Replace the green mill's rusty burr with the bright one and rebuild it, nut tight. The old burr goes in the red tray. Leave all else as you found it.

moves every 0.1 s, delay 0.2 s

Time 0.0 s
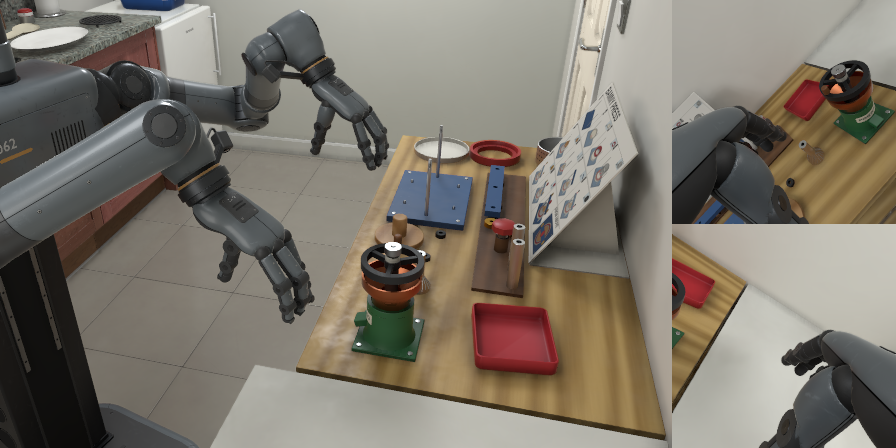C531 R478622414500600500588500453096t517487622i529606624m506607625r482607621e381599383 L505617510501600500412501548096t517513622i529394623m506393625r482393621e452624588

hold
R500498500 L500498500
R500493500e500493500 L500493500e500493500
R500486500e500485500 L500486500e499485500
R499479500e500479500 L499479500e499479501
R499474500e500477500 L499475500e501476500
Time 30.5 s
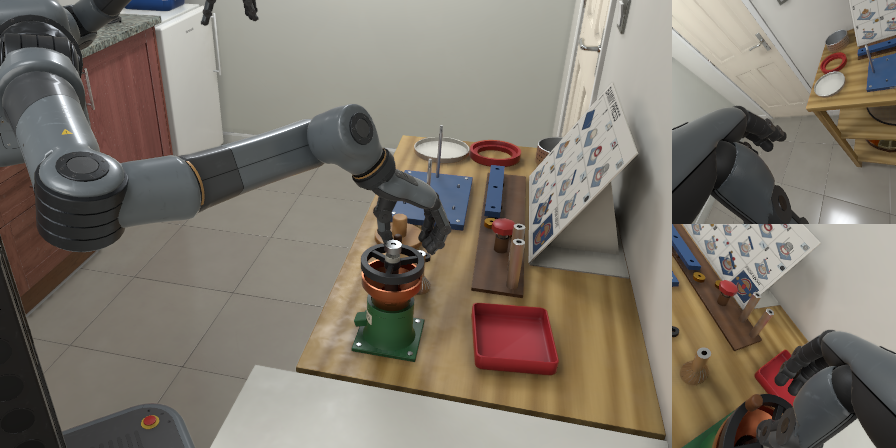C531 R529635460500600500599500517042t521516624i526575625m506575624r485575621e432584402 L439584634501600500411501454096t517513622i529394623m506393625r482393621e345591633

R501500488t495503500
R506500489t496506500
R506500491t498506500 L501500500
R496500494t500507500
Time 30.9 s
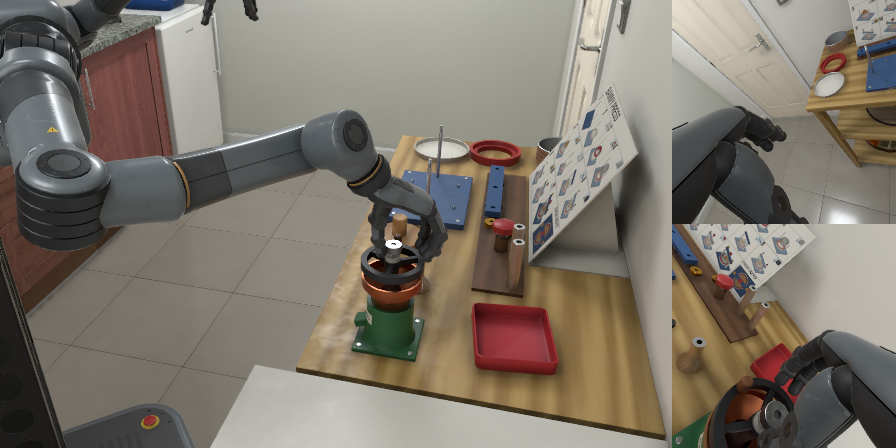C531 R527635455500600500599500517046t516512624i526575625m506575624r485575621e428582400 L440584634501600500411501454096t517513622i529394623m506393625r482393621e345591633

R486500499t501506499
R483497506t502503499 L498500501
R487494510t502503500i500495499m500497500r500497500
R494496508t501504500i499493499m500495500r500495500
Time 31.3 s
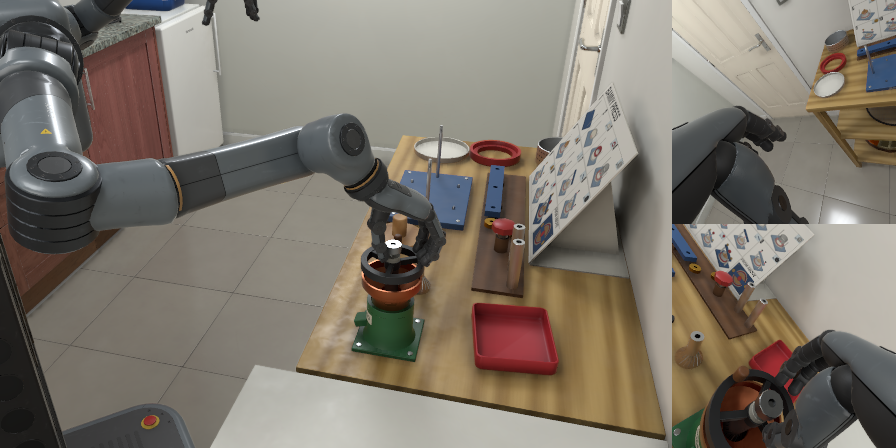C531 R525635453500600500599500517039t515519623i526575625m506575624r485575621e426582399 L440584634501600500411501454096t517513622i529394623m506393625r482393621e345591633

R499499503r500495500 L502500499
Rt500504500i500496500m500495500r500494500
Rt500503500i500496500m500495500r500494500
Rt500503500i500496500m500495500r501494500 L499500500
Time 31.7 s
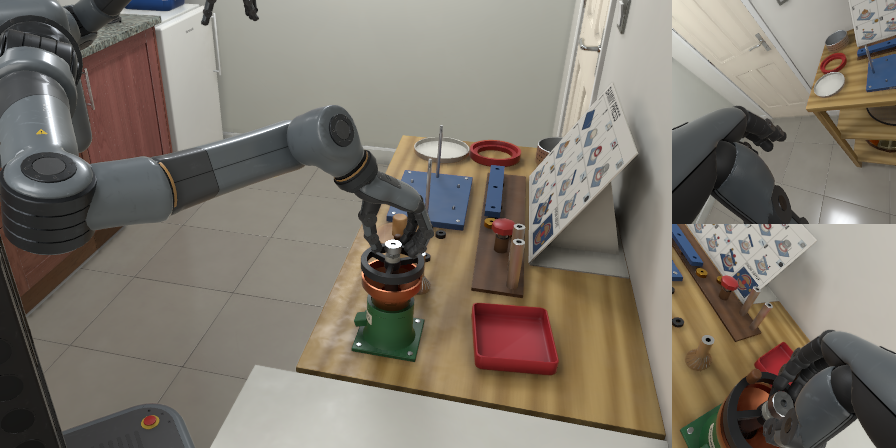C531 R523633456500600500599499517030t516523623i525569624m506570624r485570621e425582399 L440584634501600500411501454096t517513622i529394623m506393625r482393621e345591633

Rt500504500i500496500m500495500r501494500
Rt500504500i500496500m500495500r501494500
Rt500504500i500501500m500498500r501494500
Rt501503499i500499499r500497500
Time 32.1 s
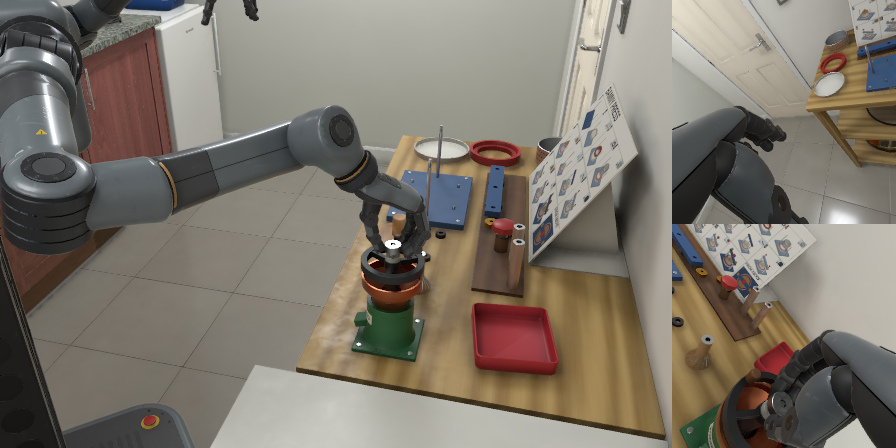C531 R523633456500600500599500517022t516527623i525565625m506565625r486563621e425582399 L440584634501600500411501454096t517513622i529394623m506393625r482393621e345591633

Rt501508498i500496499m500499499
Rt501512497i499493498m500497498
Rm500496498
Rt501510498m500495499
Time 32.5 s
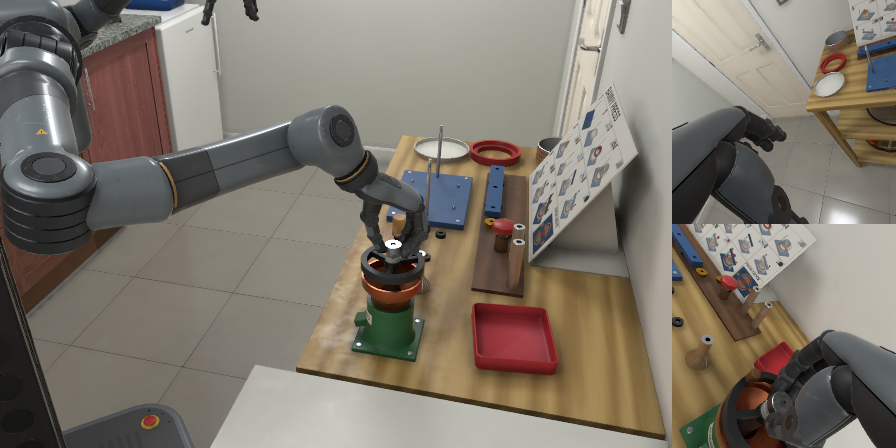C531 R523633456500600500599500517020t517528623i525564624m506565625r486559621e425582399 L440584634501600500411501454096t517513622i529394623m506393625r482393621e345591633

R500498500t501507498i500495499m500496499
R500496500
hold
hold
